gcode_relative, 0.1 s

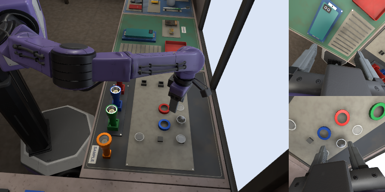R 536 -453 108, -1 1 -100, 80 60 -1, 52. L 581 82 230, 0 0 -100, 0 -100 0, 94. Base. Camera 224 -873 722, 26 60 -75, 94 -35 4

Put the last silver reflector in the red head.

T1 G91 G1 X4.0 Y-2.4 Z-12.8
